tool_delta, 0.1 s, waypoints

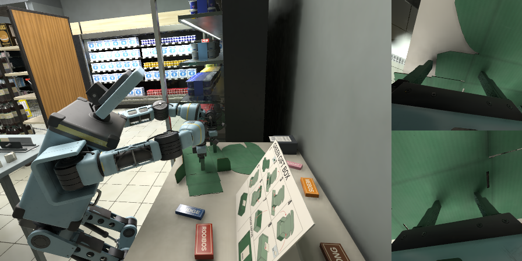R -10 589 1034, 0 100 0, 10 0 -100, 80. L 68 589 1244, 1 100 -3, 11 -4 -99, 109. Base. Camera 604, -3 35 94, 100 7 0

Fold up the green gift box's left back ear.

R501500517501500500499 L505508506498500500501 B500500500
